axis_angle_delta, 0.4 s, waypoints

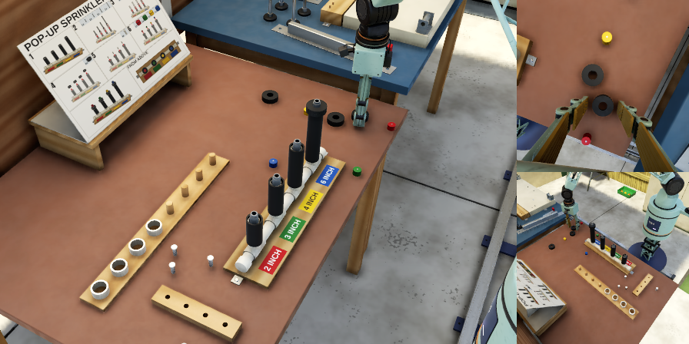R 636 -543 28, 0 0 -100, 27 -96 0, 74. Camera 251 834 1109, 34 -64 -69, -88 -47 0

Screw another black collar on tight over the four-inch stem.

position: 0.0 0.0 0.1; rotation: -0.67 -0.74 -0.03 0.1; gripper: 4.5
